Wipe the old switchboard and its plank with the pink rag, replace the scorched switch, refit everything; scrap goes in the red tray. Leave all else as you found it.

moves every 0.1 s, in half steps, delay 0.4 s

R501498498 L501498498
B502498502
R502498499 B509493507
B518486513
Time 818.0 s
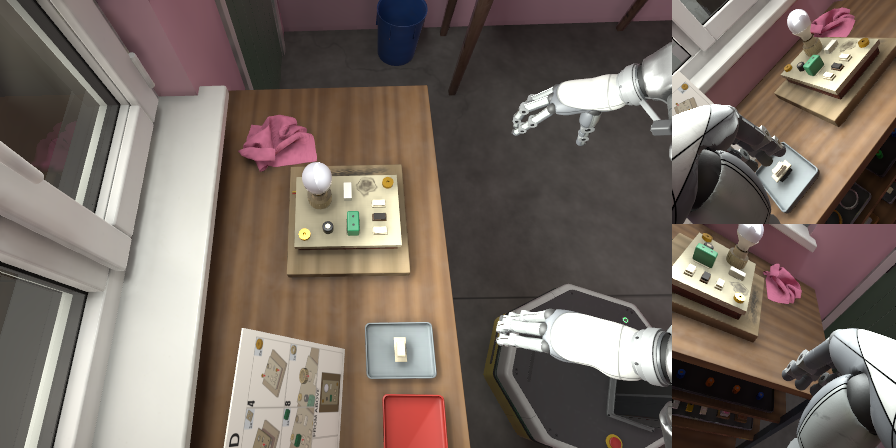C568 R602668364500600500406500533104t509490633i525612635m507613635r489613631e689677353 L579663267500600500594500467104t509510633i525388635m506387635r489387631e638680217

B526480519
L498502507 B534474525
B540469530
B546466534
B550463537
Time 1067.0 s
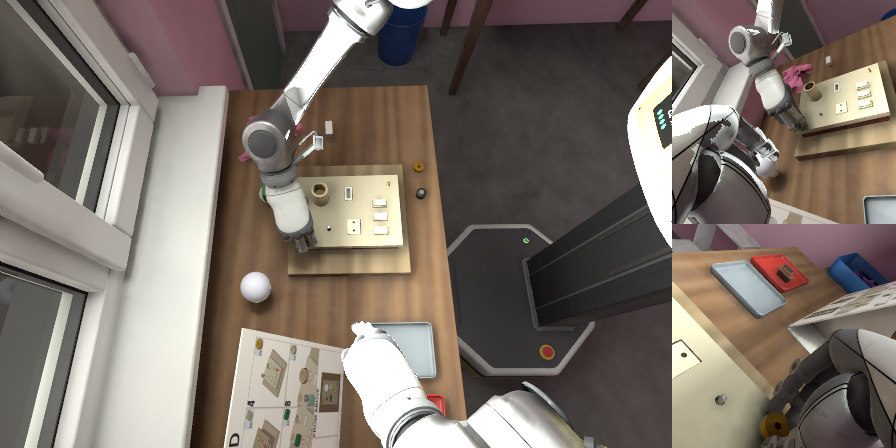C568 R479696323500600500527500404016t516534634i526567635m506566635r489547560e528600391 L513645255500600500551500414074t509510633i516388634m506453580r489457571e581543189

R504498505498602501500t498516495
R503498503498606501500t498516495
R504500501499606502500t498515495i498489496
R504498501501606502500t498515495
R504498501501606502500t498516495
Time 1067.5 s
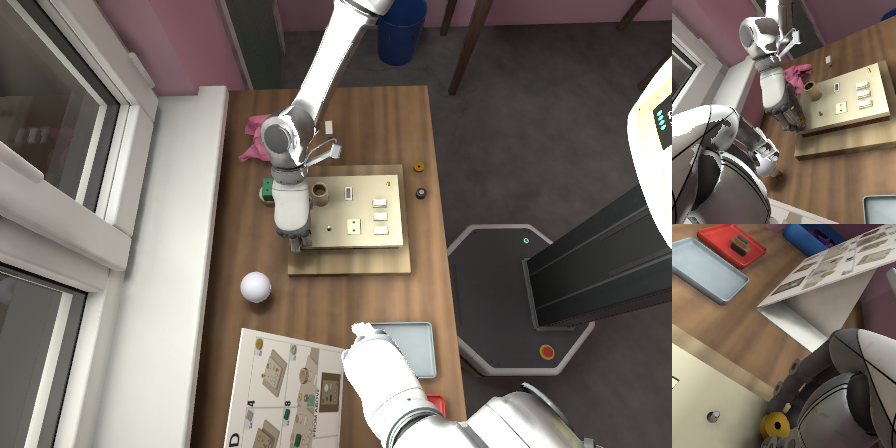C568 R479696324500600500487501401016t516534634i526567635m506566635r489547560e528591394 L513645255500600500551500414074t509510633i516388634m506453580r489457571e581543189

R504498501499606502500t498516495
R504498499499608502500t498516495e495534454
R504498499501608502500t498515495
R504498499501606502500t498516495e493532417
R501498498501606502500t498516495
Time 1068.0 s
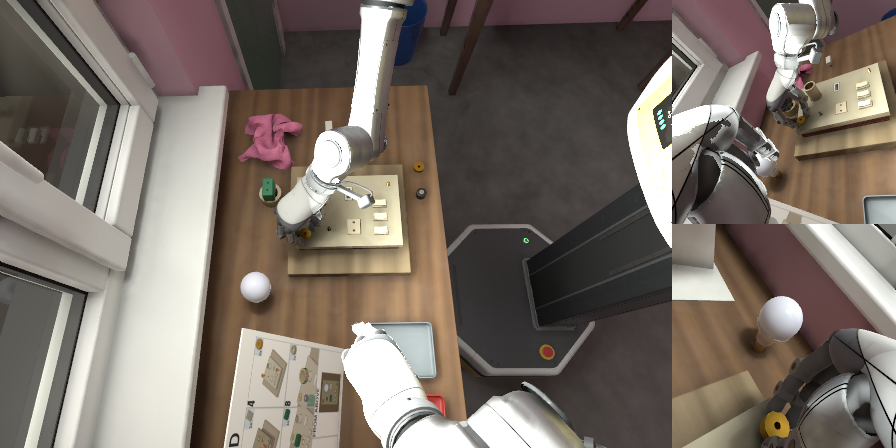C568 R480696324501600501410501457016t516534634i526567635m506566635r489547560e529592403 L513645255500600500551500414074t509510633i516388634m506453580r489457571e581543189

R501498498502608501500t498515495e502542408
R501498498502604501500t498513496i499492497m500497499
R501498498502568501500t499505499i499497499m500499500
R501498498501528502500t500501500i500501500m500501500
R500496500501508502500t500499500
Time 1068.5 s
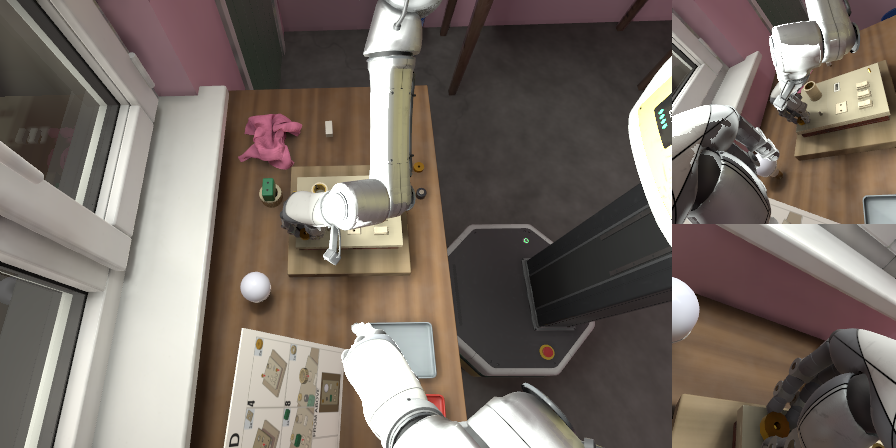C568 R480696324500600499415501552016t516534634i526567635m506565635r489547560e528601387 L513645255500600500551500414074t509510633i516388634m506453580r489457571e580542190

R500494500501500502500i500501500m500501500
R500496500500466500500t500499500e494482516
R500496500500428500500t500498500i500503500m500503500 Le493502504
R501496504500410500500t499494500i500506500m500508500r500499503
R504498505498404501500m500509499r500499505
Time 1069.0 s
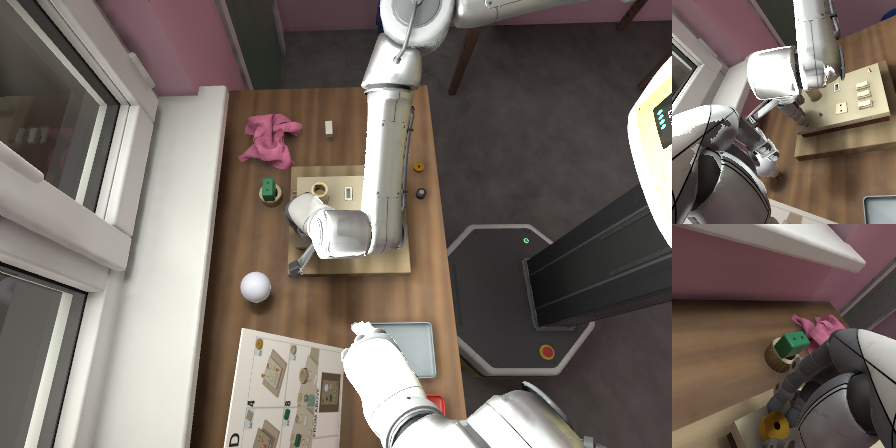C568 R480696324500600500443500582019t515532634i526569635m506567635r489547560e529607375 L513645255500600500551500414074t509510633i516388634m506453580r489457571e581542190

R503498503498404499500i499504500m501506500r500499505e503474574
R503498503498404499500m501502500r500499506e506470569
R501498502498404499500r500499505
R503498503498404499500m500499500r500498505e508478556
R501498504498404499500
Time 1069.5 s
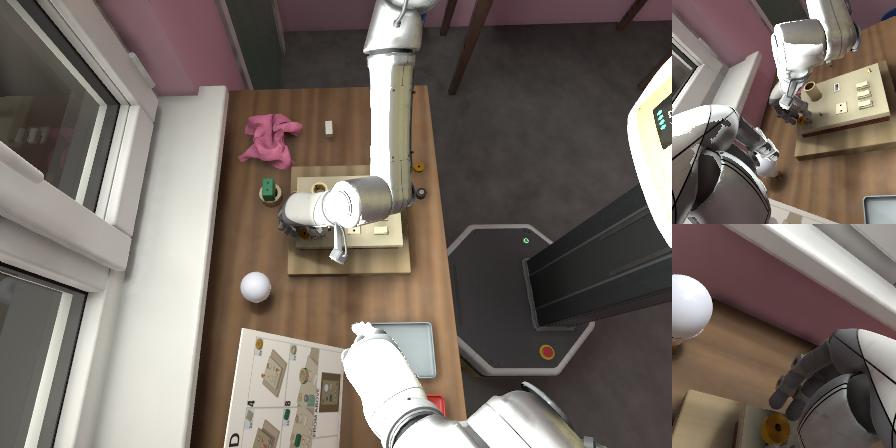C568 R480696324500600501403499526032t515527634i526575635m506575635r489546564e528600388 L513645255500600500551500414074t509510633i516388634m506453580r489457571e581542190

R501498504498404499500r500499502
R499498502496404499500
R499498504495404497500t500502500m500499500
R499498502498404499500t501505500i500496500m500496500e490492451
R500498500499408498500t501508500i500493500m500492500
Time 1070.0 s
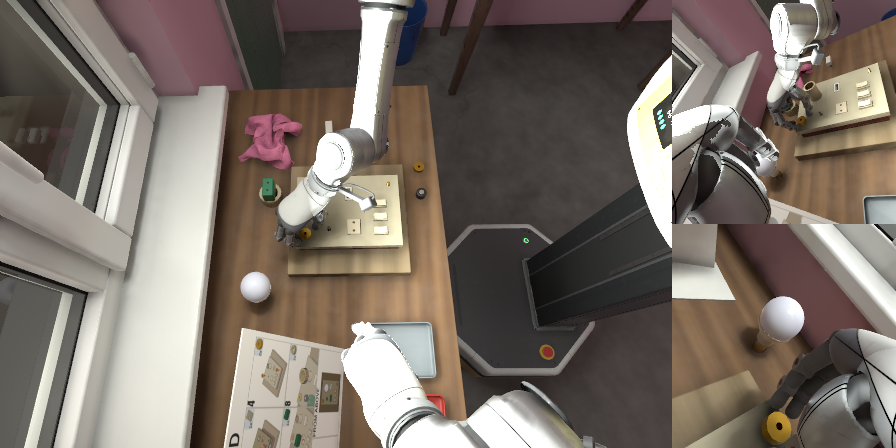C568 R480696324500600502419501441033t514526634i525575635m507576635r489544570e529592402 L513645255500600500551500414074t509510633i516388634m506453580r489457571e581542190

R501496502499440498500t502510500i500490500m500490500
R502494501499478498500t500502500i500499500m500499500
R503498503499496498500t500507498i500498499m500499499r500500499
R503498503t501513496i499495498m500497498r500500497
Rt501516495i499492498m499493497
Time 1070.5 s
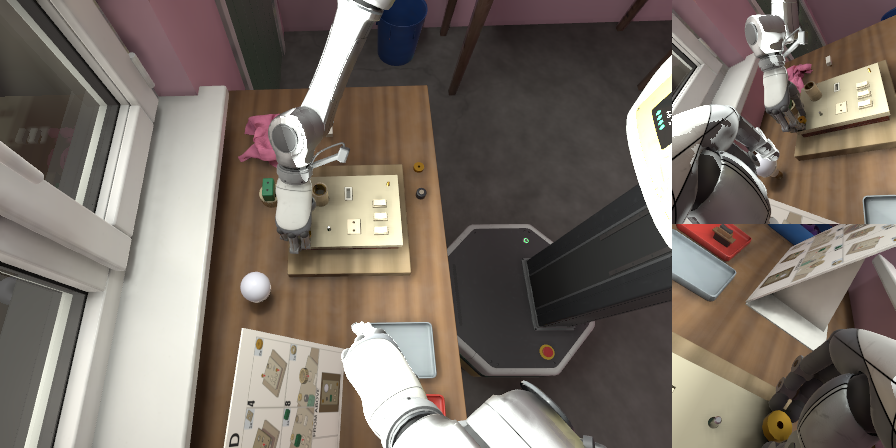C568 R480696324499600501492501400022t515532634i525571635m507570635r489544571e528589395 L513645255500600500551500414074t509510633i516388634m506453580r489457571e581543190

Rt501514495r500500497
Rt501515495i499491497m499493497r500500497
Rt501515495r500500497
R504496499t501515495m500494498r500500497
Rt501515496r500501497
Rt501515495r500501497
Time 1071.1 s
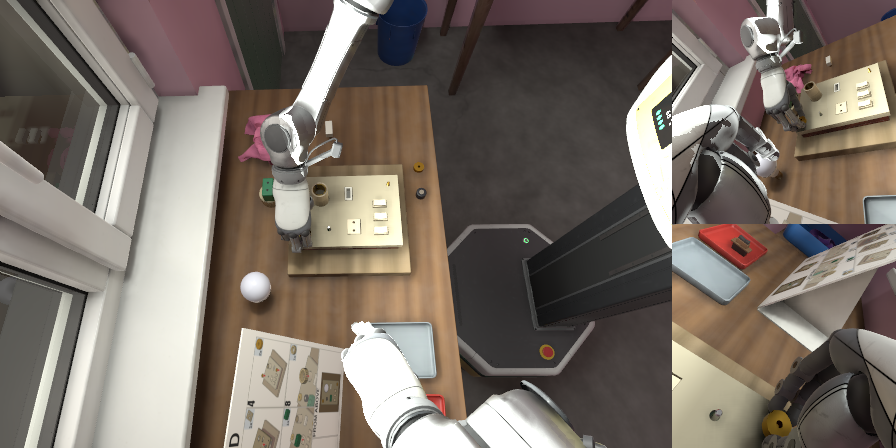C568 R480696324500600501497501400017t516535634i526569635m506567634r489544568e527589393 L513645255500600500551500414074t509510633i516388634m506453580r489457571e581542190

Rt501516495r500501497
Rt501516495
Rt501516495r500501498
Rt501516495
Rt500516495r500502499
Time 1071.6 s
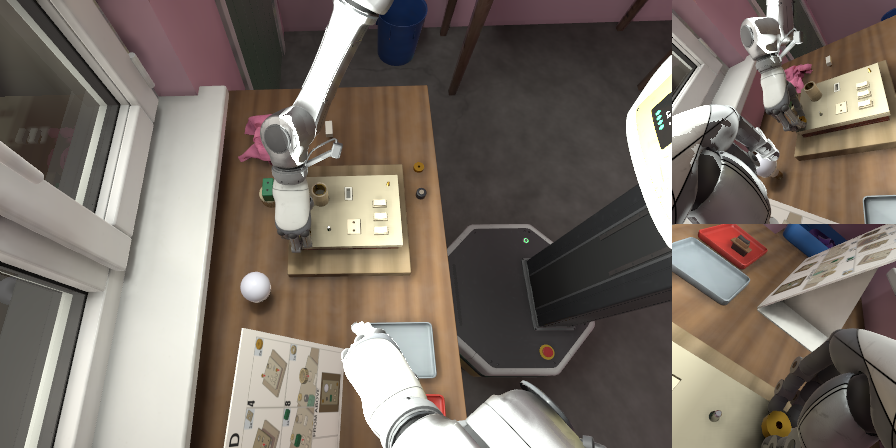C568 R480696324500600501496501400016t516535634i526568635m506566634r489545563e527589393 L513645255500600500551500414074t509510633i516388634m506453580r489457571e581543190

R504498499498532501500t500516495
R504498499498578501500t500516495m500495498
R504496501500604500500t500516495i499493499m500497499
R506498500501610502500t500517495e509524539
R506498498501612502500t500517495
R504498499499612502500t500516495i498493498
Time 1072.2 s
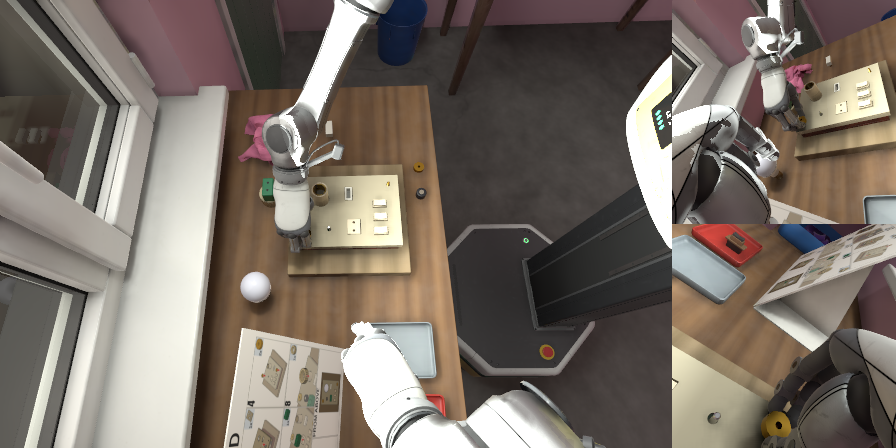C568 R480696324500600500487500401016t516534634i526568634m506566634r489547560e528589395 L513645255500600500551500414074t509510633i516388634m506453580r489457571e581543190

R504498499499612502500t500517495e495538460
R505498496501610502500t500517495
R503498497502610501500t500516495e493536417
R503498497502612501500t500516494i499492497m500496498e496538407
R501498496502612501500t500516494
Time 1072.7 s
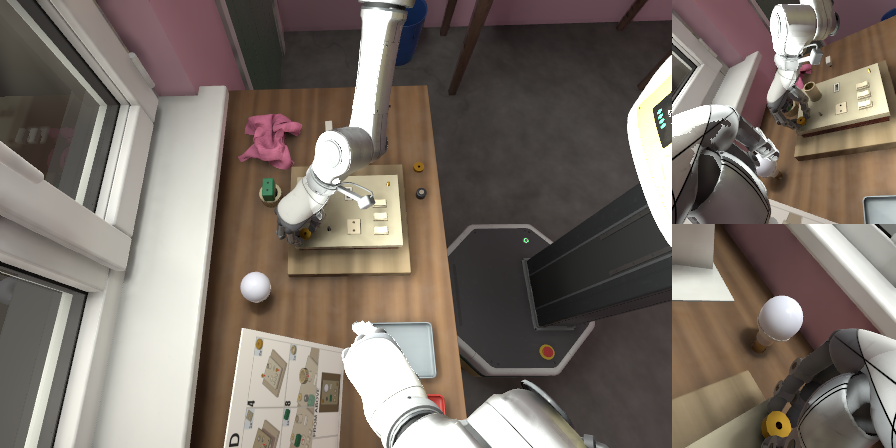C568 R480696324501600500409501458016t516534634i526568635m506566634r489547560e529595403 L513645255500600500551500414074t509510633i516388634m506453580r489457571e581542190

R501496498502610501500t500515496i499493498m500496499e505542403
R503496497502578501500t500507499i500497500m500498500
R501496498502536501500t500500501i500500501m500500501
R500496500502510499500t500499500m500500499
R501494502t500498499i499500499m500500499
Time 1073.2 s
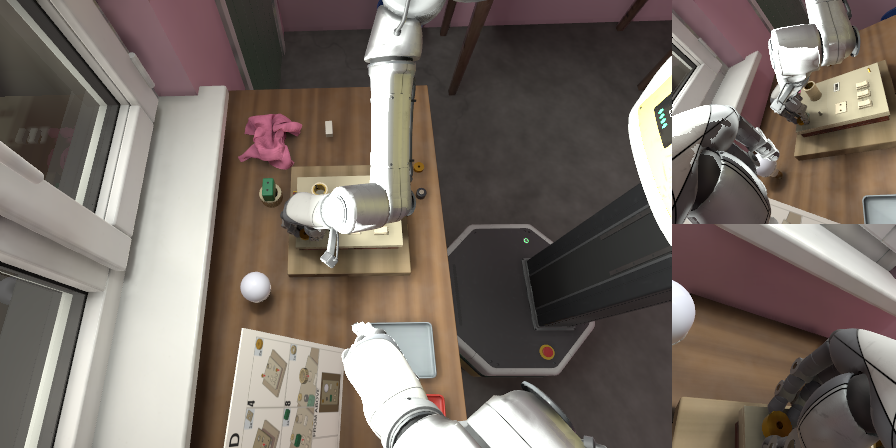C568 R480696323500600499418501557016t516534634i525568635m506566634r489547560e529604384 L513645255500600500551500414074t509510633i516388634m506453580r489457571e580542190

R501494502500474500500t500499499i499501499m500501499
R502496501501434502500t500498500i500502499m500502500e492472546
R503496503501412502500t499494500i500505500m500505500r500499502
R503496503500406500500t499494500i500505500m501507500r500498505
R504498505499404498500t499495500i500503500m501506500r500499506e500470573
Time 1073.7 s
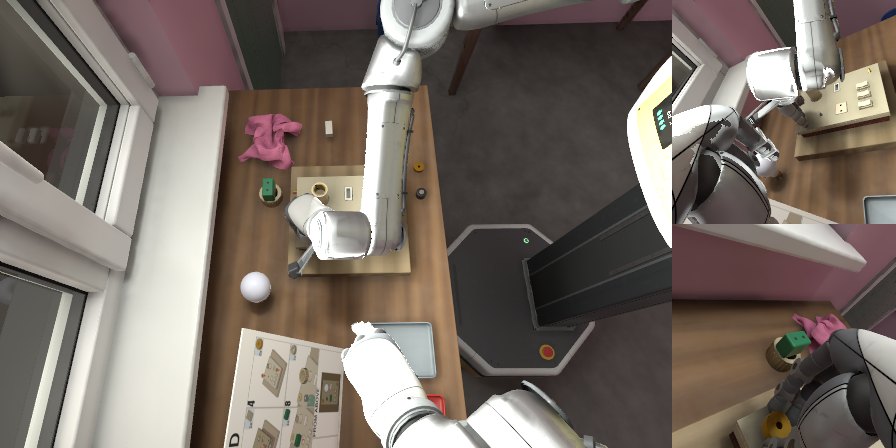C568 R480696323500600500443500582020t516533634i525570636m506568635r489547560e529608375 L513645255500600500551500414074t509510633i516388634m506453580r489457571e581542190

R502498506498404499500m501502500r500499506
R501498504498404499500r500499505e506474565
R502498506498404499500r500498504
R502498506498404499500r500499503e509476545
R502500506498404499500r500499502
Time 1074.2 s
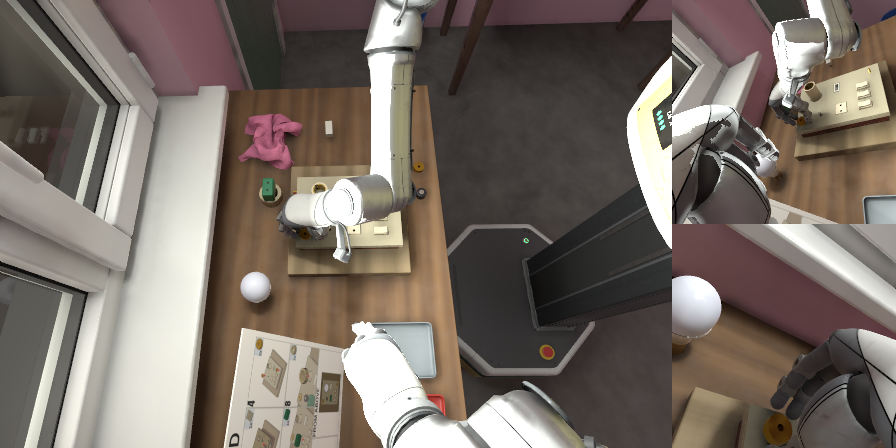C568 R480696323500600501402499521032t515527634i525575635m507576635r489545565e528599391 L513645255500600500551500414074t509510633i516388634m506453580r489457571e581543190

R499500504498404499500m500500501
R497500505498404499500
R497498503498404499500t501504500i500497500m500497500
R499496502498406499500t501507500i500493500m500493500e488504437
R501496502499434498500t502510500i500490500m500490500
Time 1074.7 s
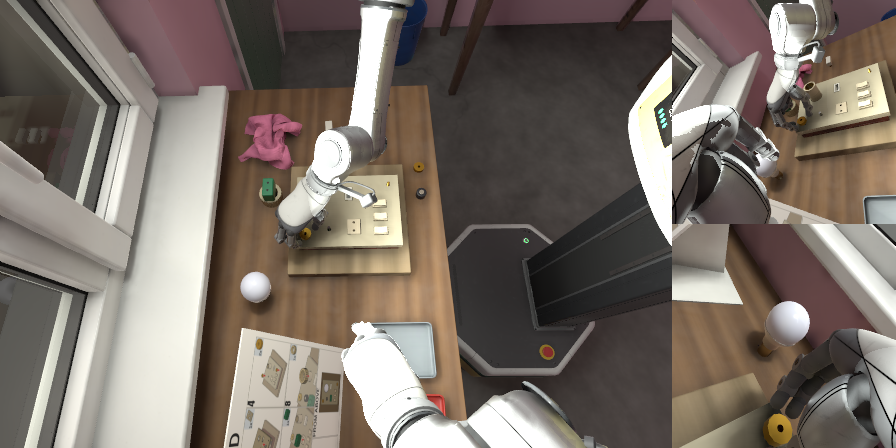C568 R480696323500600502423501436033t515526634i525575635m507576635r489544571e529592403 L513645255500600500551500414074t509510633i516388634m506453580r489457571e580542190

R501496504499472498500t501504500i500495500m500496500
R501496504t500504499i500499499m499499499r500500499
Rt501510497i499497498m499498498r500500497
Rt501515495i499493497m499495497
Rt501514496r500500497
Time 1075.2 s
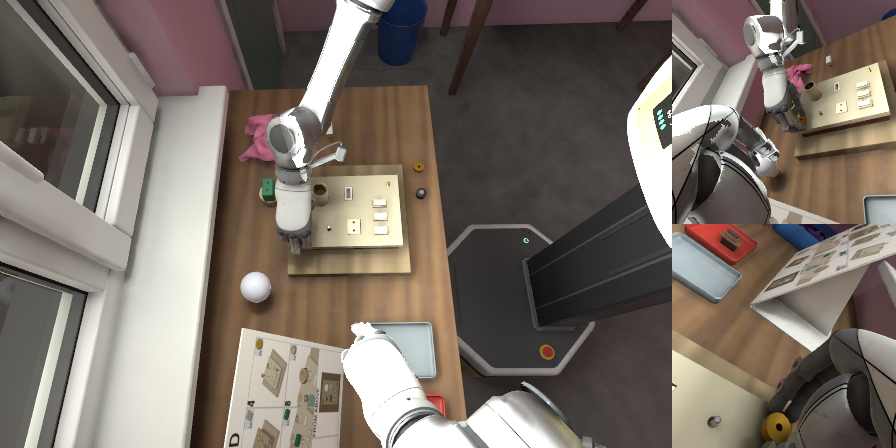C568 R480696323499600500494500400021t515532634i525569635m507570636r489543571e527589393 L513646255500600500551500414074t509510633i516388634m506453580r489457571e581542190

Rt501514496i499491498m500494498r500500497
Rt501514496r500500497
Rt501514496r500500497
R502498501500502500500t501515496r500501497
R502498501500536500500t501515496r500501497
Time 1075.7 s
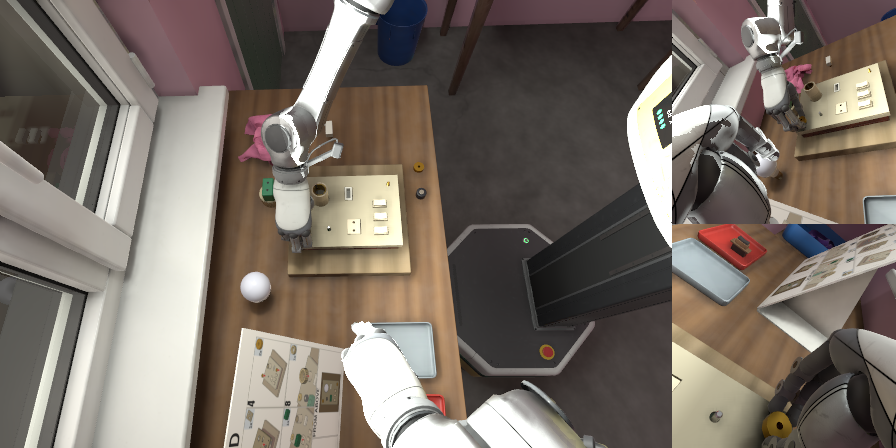C568 R480696324500600500496500400017t516534633i525569635m506567634r489543568e527589393 L513645255500600500551500414074t509510633i516388634m506453580r489457571e581542190

R502498499500582500500t501515496r500501497
R504498501500606500500t501516495m500497499
R506498500501610502500t501516495i499494498r500501498
R506498498501610502500t501516495e507544519
R504498499499612502500t501516495i499493498r500502499e499540484
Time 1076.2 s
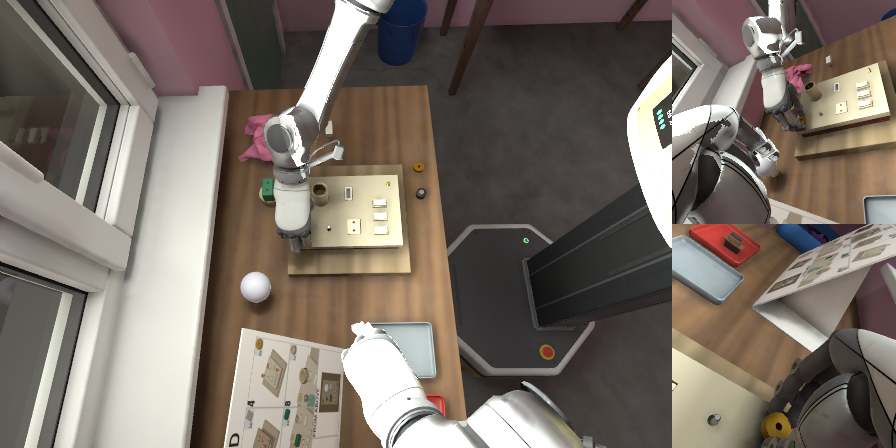C568 R480696324500600500486500401016t516534634i526567635m506565634r489544563e528589395 L513645255500600500551500414074t509510633i516388634m506453580r489457571e581542190

R503498497499612502500t501515495
R503498497501610502500t501515495e491534434
R503498495502610501500t501516495
R501498496502612501500t500515495e495538406
R501496496502612501500t501516495
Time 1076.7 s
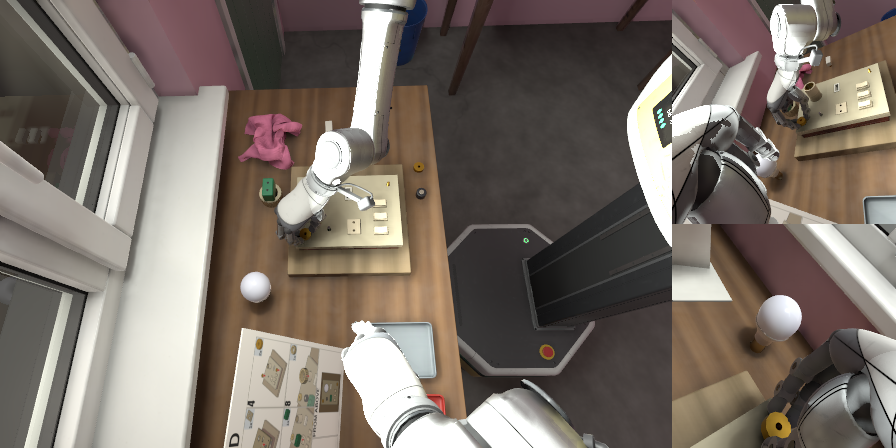C568 R480696324501600500408501460016t516534634i526568635m506566634r489546560e530595403 L513645255500600500551500414074t509510633i516388634m506453580r489457571e581542190

R501496496502608501500t500513496i499494498
R501498498502574501500t500506498i499497499m500499499
R501498498502532499500t500499500i500500499m500499500e505510461
R502494499502510499500i500500499m500500499
R502492499501502502500t500498500i500501500m500500499
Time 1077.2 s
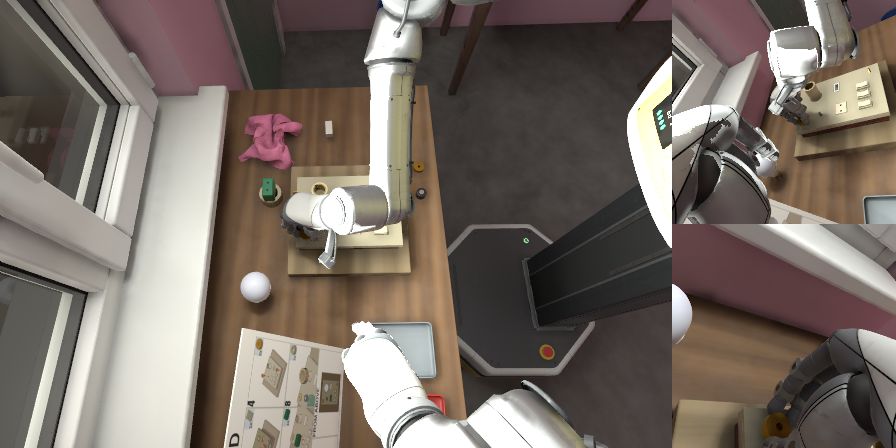C568 R480696323500600499419500558017t516534634i526567635m506566634r489547560e529605384 L513645255500600500551500414074t509510633i516388634m506453580r489457571e581543190

R502494501501470502500m500500499
R501494502500430500500t500497500i500501500m500501500
R501496504500410500500t499495500i500505500m500505500r500499502e492464567
R504498505500404500500t499495500m501507500r500498505
R504500505499404498500m501506501r500499506e500468573
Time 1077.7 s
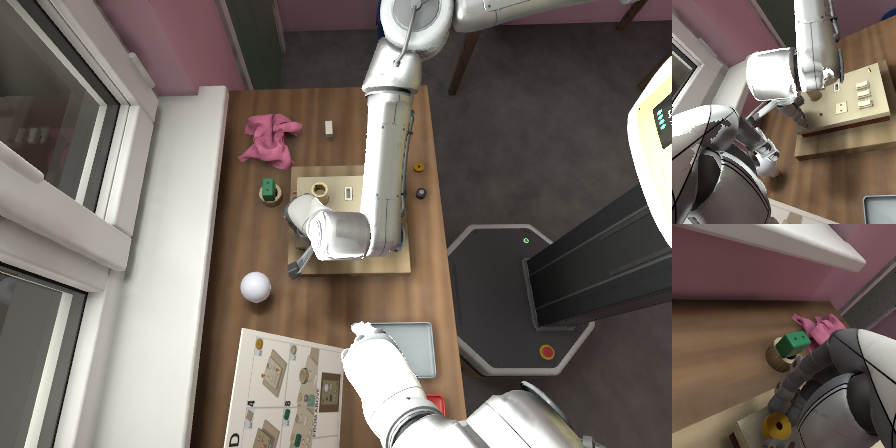C568 R480696323500600500443500582020t516532634i526570635m506568634r489547560e530609376 L513645255500600500551500414074t509510633i516388634m506453580r489457571e580542190

R503500503498404499500m500503501r500499506
R501498504498404499500m500500501r500499506e509474568
R502498506498404499500
R500498506498406499500r500499503e504476536
R502500506498406499500
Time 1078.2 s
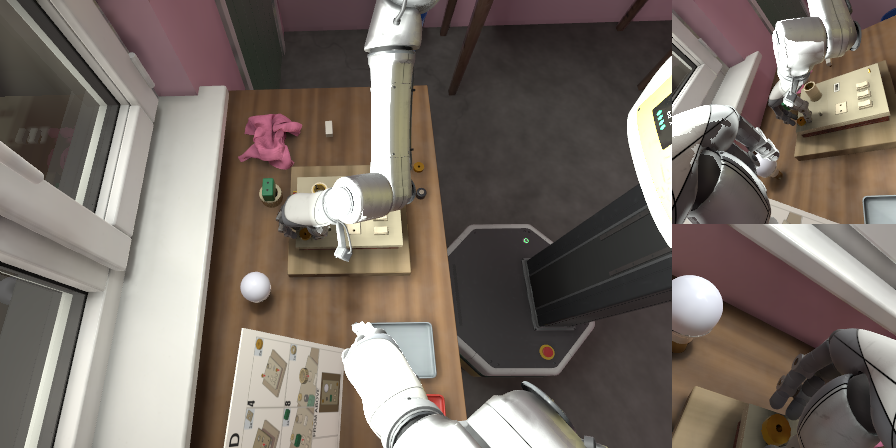C568 R480696323500600502402499518032t515527634i526575635m507575634r489545565e528600392 L513645255500600500551500414074t509510633i516388634m506453580r489457571e581543190

R499498502498404499500
R497498503498404499500m500499500
R499498502497406497500t500503501i500496500m500495500
R499498502497408497500t501506501i500493500m500492500e491500432
R499496502499438498500t501509500i500490500m500490500
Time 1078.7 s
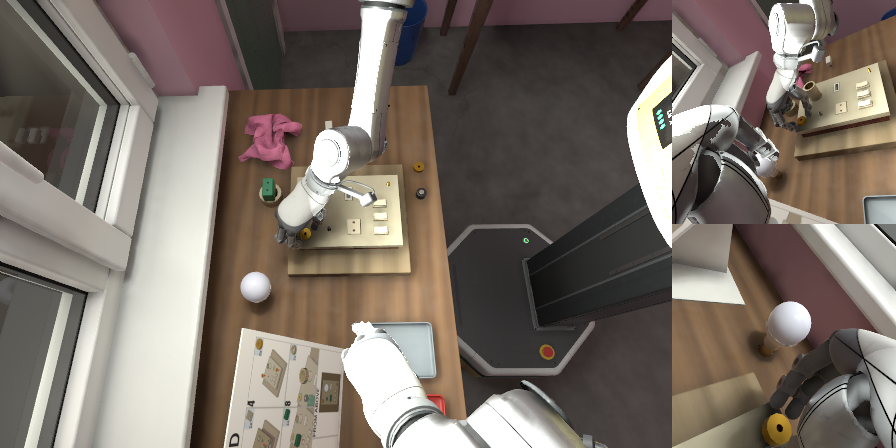C568 R480696323499600502424501435032t515527634i526575635m507575635r490544571e530593404 L513645255500600500551500414074t509510633i516388634m506453580r489457571e581543190

R501496504501476498500t501505500i500495500m500495500
R501496504499496498500t500500499i500495500m500495500
Rt500505499i499498499m500498499
Rt501512497i499494498m500495497r500500497
Rt502518495i498492497m499492496
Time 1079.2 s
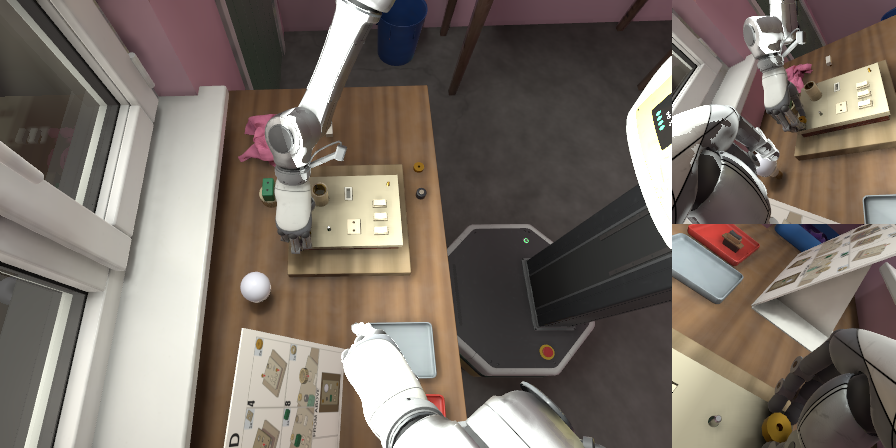C568 R480696323499600500495500400021t515531635i526569635m507568635r490543571e527588393 L513646255500600500551500414074t509510633i516388634m506453580r489457571e581543190

Rt501516495i498491497r500500497
Rt501516495i498490497m499491496r500500497
R502498501501510502500t501516495r500500497
R502498499501550502500t501516495r500500497
R502498501498590501500t501516495r500500497
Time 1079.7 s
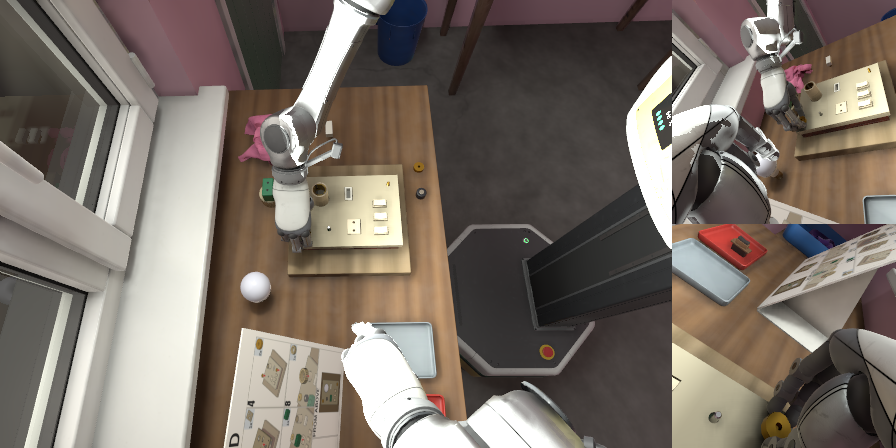C568 R480696324500600500496500400017t516534634i526568636m507566635r490544569e527589392 L513645255500600500551500414074t509510633i516388634m506453580r489457571e581543190

R505498503498608501500t501517495m500494498r500501497
R504498501501612502500t501517495r500501497e512546542
R504498501501612502500t501517495
R504498499499610502500t501517495r500501498e501546481
R504498499499610502500t501517495
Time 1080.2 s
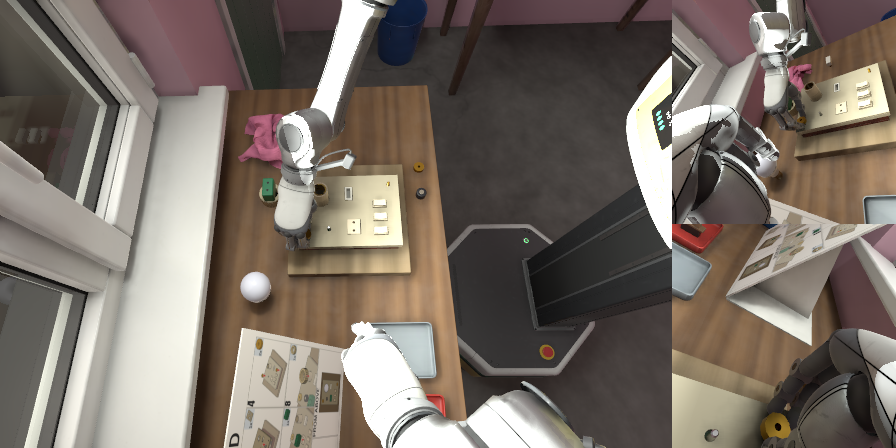C568 R480696324500600500462500407016t516534634i526567635m506564634r490544565e528588399 L513645255500600500551500414074t509510633i516388634m506453580r489457571e581543190

R503498497501612502500t501517495r499501499e491538428
R503498497502612501500t500517494r499501499
R503498497502610501500t500517494e497540405
R501498498502610501500t500517494
R501498498502600501500t500512497i499494498m500496498e508538406
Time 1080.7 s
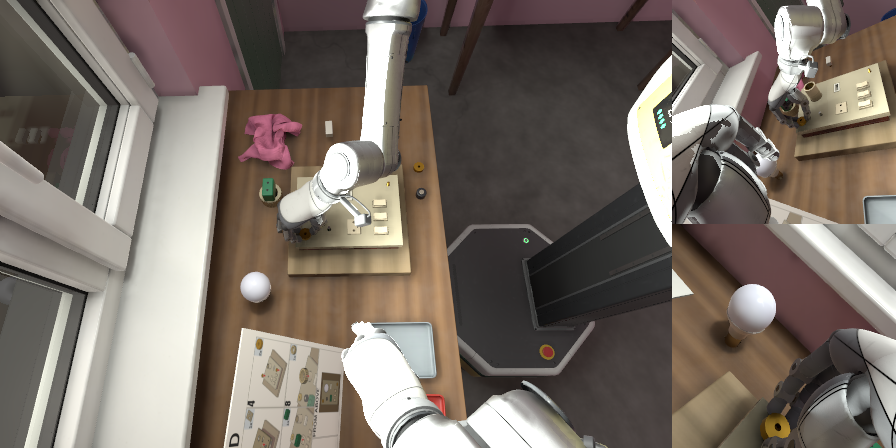C568 R480696324500600499401500485016t516534634i526567635m506564635r489545561e530600401 L513645255500600500551500414074t509510633i516388634m506453580r489457571e581542190

R503496497502562501500t500504499i500498499m500499499
R503496497502524499500t500500501i500501500m500501500
R502494499500508500500t500499500
R502494499501494502500t500499500i499500500
R502494499501458502500t500499500i500501500m500500499
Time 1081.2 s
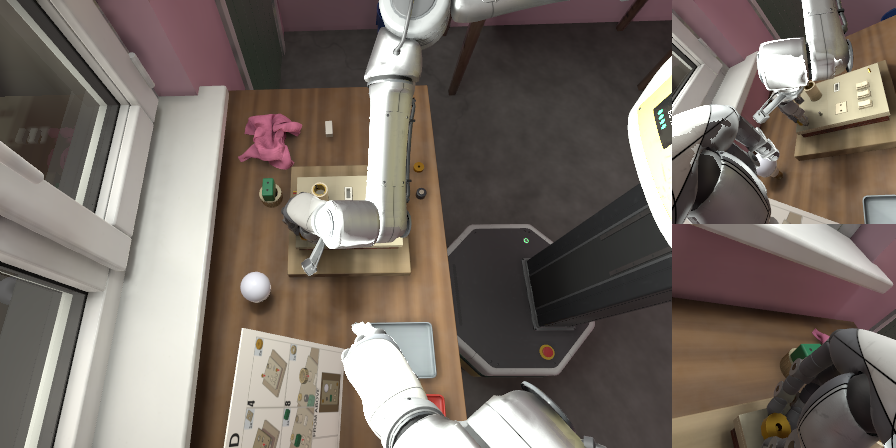C568 R480696324500600499435500576016t516533634i526567635m506564635r489546560e530610380 L513645255500600500551500414074t509510633i516388634m506453580r489457571e580542190

R501496502500422500500t499497500i500503500m500502500e492470559
R503498503500406500500t499493500i500506500m500508500r500498504
R503498503500404500500t499494500m501509500r501497507e498466573
R503498503499404498500i500503500r501497507
R501498504498406499500t500499500m501502500r500499506e506472571
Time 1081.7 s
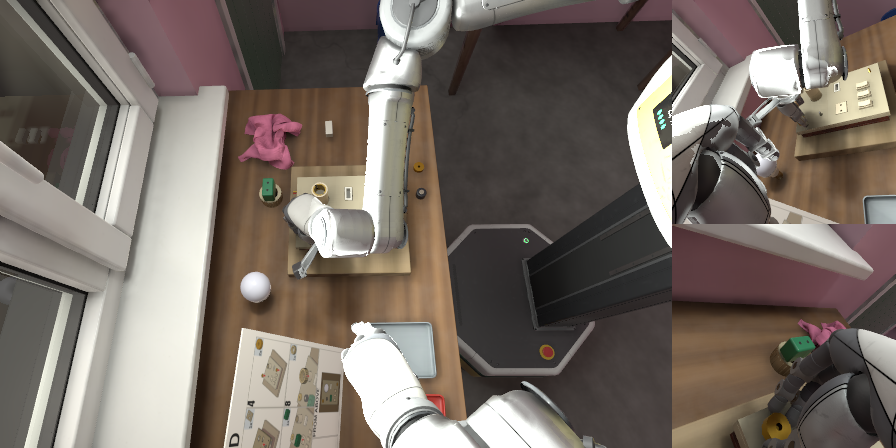C568 R480696323499600501433499575020t516532634i525570636m506568636r489546560e530609379 L513645255500600500551500414074t509510633i516388634m506453580r489457571e580542190

R502498506498406499500r500500505
R502498506498404499500m500499500e506472548
R499498504498404499500m500499500
R499500504498404499500
R499498504498404499500
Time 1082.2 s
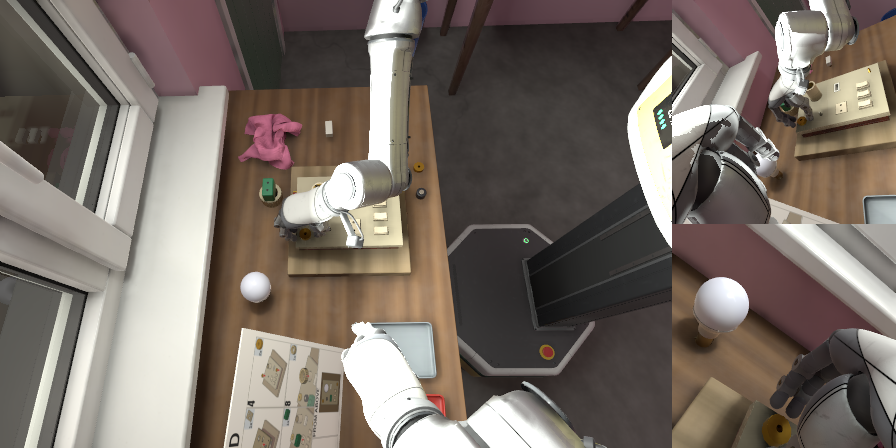C568 R480696323499600502400500495034t514526634i526575636m507577635r489543568e529600398 L513645255500600500551500414074t509510633i516388634m506453580r489457571e580542190

R499498502497406497500t500503500i500497500m500498500
R496498501497406497500t501506500i500493500m500494500e486478429 Le492504502
R499496502499414498500t501509500i500490500m500491500
R501498504499448498500t502510500i500494500m500489500
Rt501504500i500494500m500494500
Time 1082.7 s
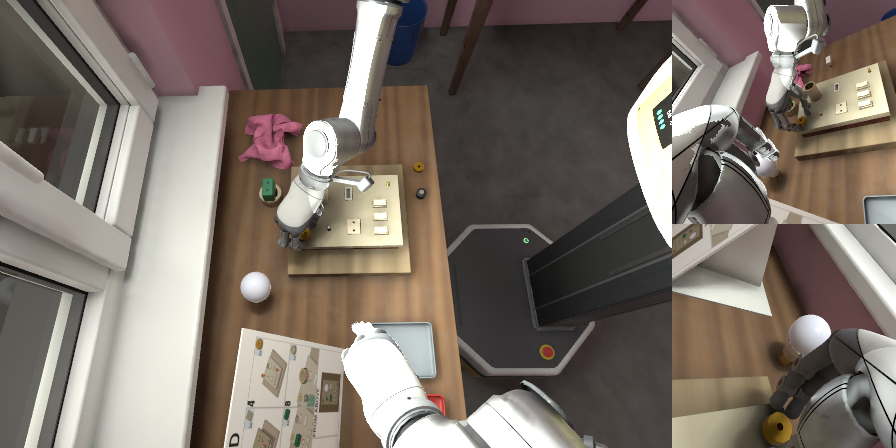C568 R480696324499600502442501419033t514526634i526575636m507576635r489543571e529591404 L513645255500600500551500414074t509510633i516388634m506453580r489457571e581542190

Rt500501499i499496499m500499499
Rt501508497i499493498m500497498r500500499
Rt501515495i498491496m500494496r500500497
Rt502517495i498490497m499493497
Rt501512497i499492498m499495498r500500497
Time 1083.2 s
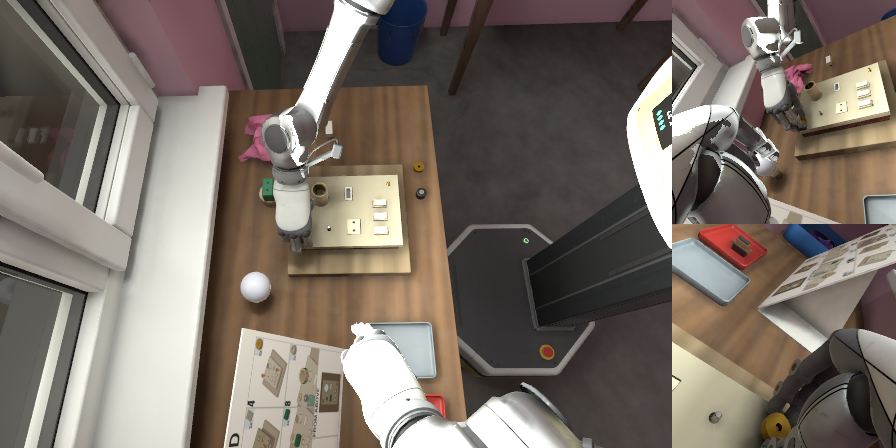C568 R480696323500600500497500400018t516533635i526568636m507566636r489543571e527588392 L513645255500600500551500414074t509510633i516388634m506453580r489457571e581542190

R502496501500516500500t501511497r500500497
R502498501500560500500t501511497m500496499r500500497
R502498501501596502500t501512497r500500497
R505498503501608502500t501514496i498492497r500501497
R505498503501610502500t501516495i498491497m500496498r500501497e515556546
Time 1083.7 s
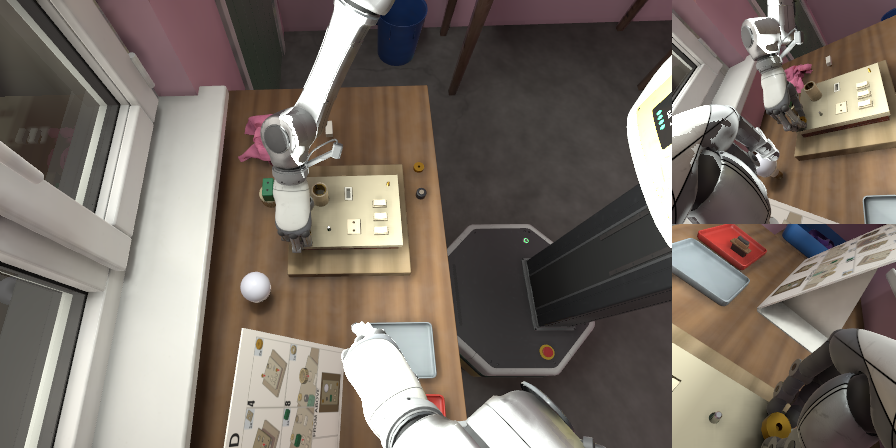C568 R480696324500600500496500400017t516534634i526567636m506566635r489543568e527588392 L513645255500600500551500414074t509510633i516388634m506453580r489457571e581542190

R504498501499612502500t501517494i497490496m500495497r500501497
R504498499499610502500t501516495r500501498e499550473
R504496499501610502500t501517495m500495498
R503496497501610502500t501516495r500502499e491536426
R501496498501612502500t501517495
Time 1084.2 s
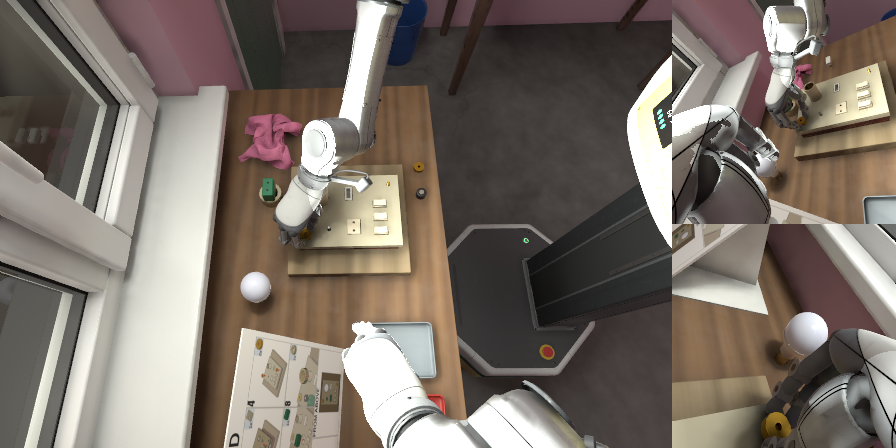C568 R480696324501600501425501434016t516534634i527567636m506566635r489544563e530594405 L513645255500600500551500414074t509510633i516388634m506453580r489457571e581542190

R501496498502612501500t501517495e499542402
R501496498502610501500t501517495
R501496498502594501500t501510497i499494498m500497499
R502496499502554499500t500502500i500499500m500499500
R502496499502518499500t500499500i500501500m500501500e502502470
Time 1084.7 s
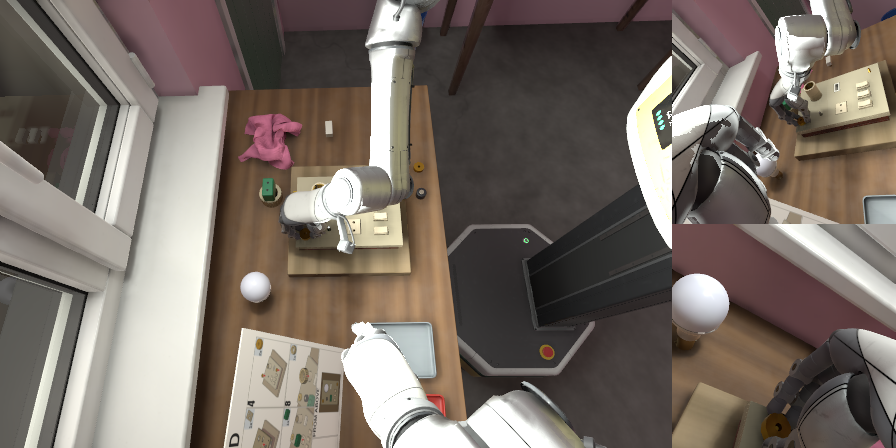C568 R480696324500600499405500531016t516533634i526567636m506565635r489546561e529606393 L513645255500600500551500414074t509510633i516388634m506453580r489457571e581543189

R502494499502506501500
R502492499501488502500t500499500i500501500
R502494499500450500500m500501500
R502496501500418500500t499496499i500504499m500503499e494472564
R503498503500406500500t499494499i500507499m500508499r500498504
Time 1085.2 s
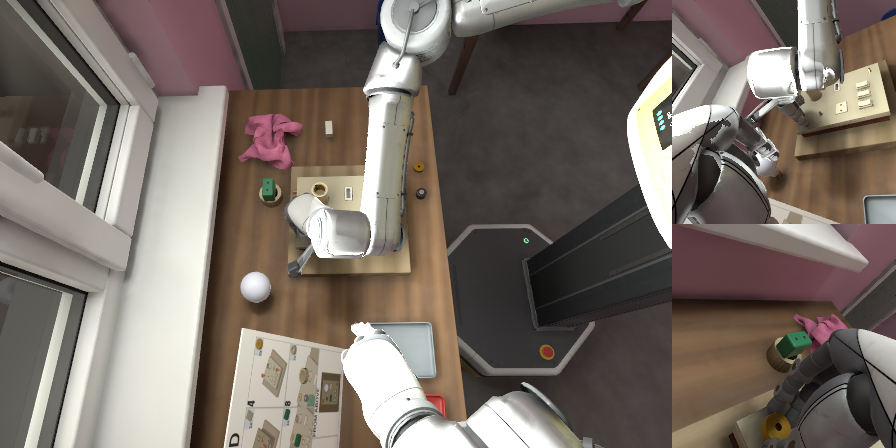C568 R480696323500600500443500582019t516532634i526568636m506566635r489546561e530613378 L513645255500600500551500414074t509510633i516388634m506453580r489457571e581542190

R502498506498404501500t499495500i500506500m501509499r500497507e497462576
R504500505498404499500m500506500r500497507
R503498503499404498500m500501501r500499506
R501498504498404499500r500500504e506470557
R501498504498404499500
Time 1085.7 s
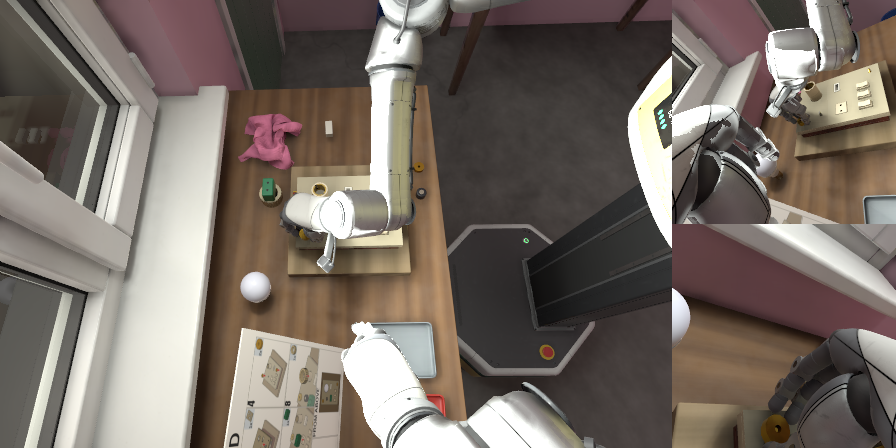C568 R480695323500600501410499544026t515529634i526572635m506571635r489546561e529607389 L513645255500600500551500414074t509510633i516388634m506453580r489457571e580542190

R499498504498406499500r500500502
R499498504498404499500
R499500502497404497500
R499498502497406497500t500503500i500496500m500497500
R498496501498406499500t501506500i500493500m500494500e485474419 Le490502503
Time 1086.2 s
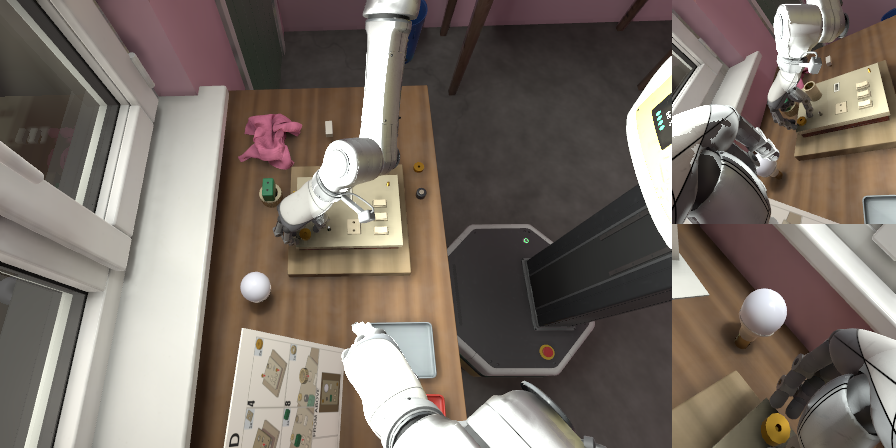C568 R480696323499600502410500457034t514526634i526576636m506576635r489543570e530598405 L513645255500600500551500414074t509510633i516388634m506453580r489457571e581543189

R499496502499420498500t502509500i500490500m500491500
R501498504499456498500t502510500i500494500
R501496502499488498500t501504500i500496500m500495500
Rt500501499i499496499m500499499
Rt500507497i499492498m500496498r500500498
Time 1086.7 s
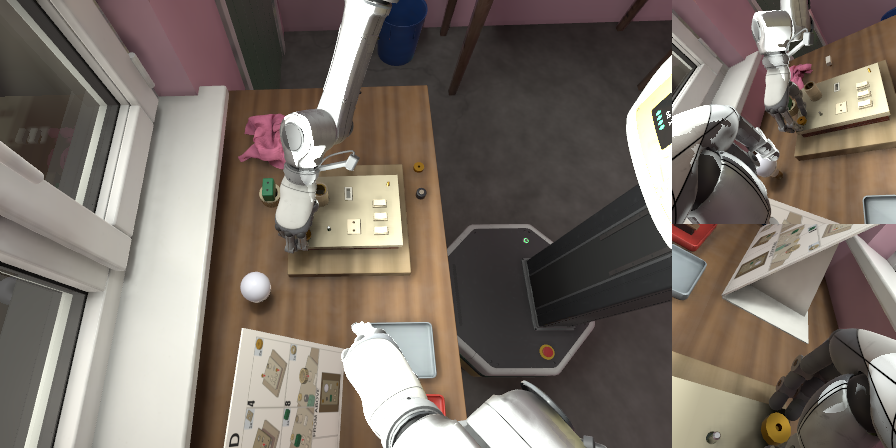C568 R480696323499600500477500403028t515528634i526572636m506573635r489543571e528587396 L513645255500600500551500414074t509510633i516388634m506453580r489457571e581543189

Rt501514496i498489497m500493497r500500497
Rt501517495i498489496m500493497r500500497
Rt501517495i498489496m500493497r500500497
Rt501517495r500500497
R503498503500504500500t501517495i498489497r500500497
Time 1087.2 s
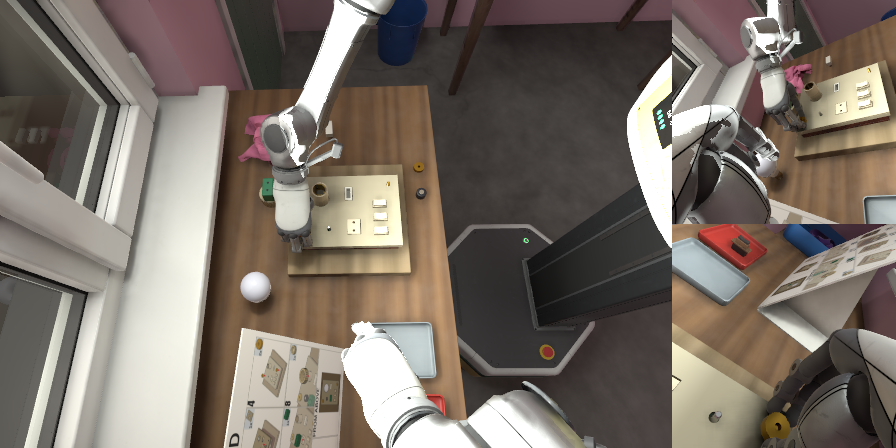C568 R480696324500600501496501400018t516533634i526568636m507567635r489543571e527587391 L513645255500600500551500414074t509510633i516388634m506453580r489457571e581543189

R502498501498542501500t501517495r500500497
R502498501499584502500t501517495r500501497
R505498503501604502500t501517494r500501497
R505498503500610500500t501517494r500501497e518564563
R504498501498612501500t501517494e516572533
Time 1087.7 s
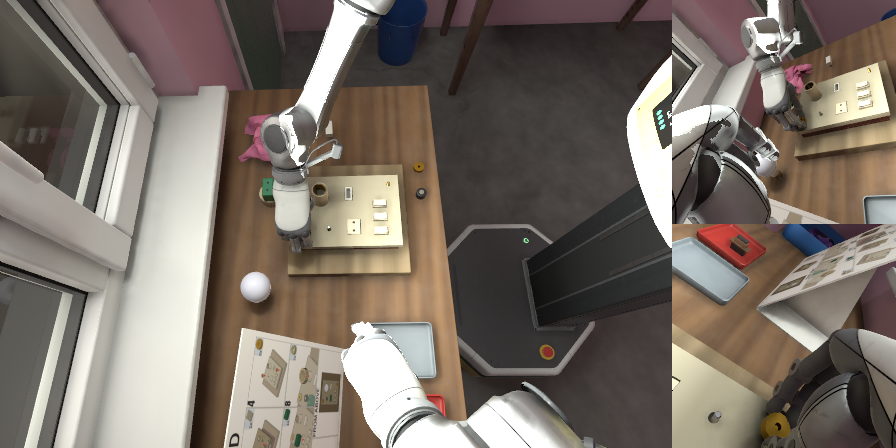C568 R480696324500600501495501400016t516534634i527567636m507566635r489543566e527587391 L513645255500600500551500414074t509510633i516388634m506453580r489457571e581543189

R504498501499612502500t501517495i498488496r500501498
R504498499501610502500t501517495e496548457
R504498499501610502500t501517495m500494498r500502499 Le493502504
R503498497502612501500t502517494
R503498497502612501500t502518494m499495498e497546405
